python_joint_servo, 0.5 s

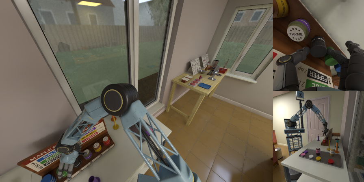R joints -51 49 36 101 -43 31 -75, 205 721 118, -4 21 -98, -100 -8 3, 55, tips 0 -41 175, 30 95 176, 0 38 177, -30 96 176. Torso joints 706. Base. Camera 27 219 928, 81 14 -57, 17 -99 0
arm.servo_j([-0.888, 0.859, 0.626, 1.758, -0.745, 0.543, -1.307])
arm.gripper.move(0.055)
arm.move_thumb(0.000, -0.041, 0.175)
arm.move_index(0.030, 0.095, 0.176)
arm.move_middle(0.000, 0.038, 0.177)
arm.move_ring(-0.030, 0.096, 0.176)
torso.move(0.706)
base.move(0.000, 0.000, 0.000)

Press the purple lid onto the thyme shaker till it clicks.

arm.servo_j([-0.730, 0.746, 0.688, 1.922, -0.721, 0.510, -1.384])
arm.gripper.move(0.060)
arm.move_thumb(0.000, -0.043, 0.176)
arm.move_index(0.030, 0.118, 0.163)
arm.move_middle(0.000, 0.041, 0.178)
arm.move_ring(-0.030, 0.118, 0.163)
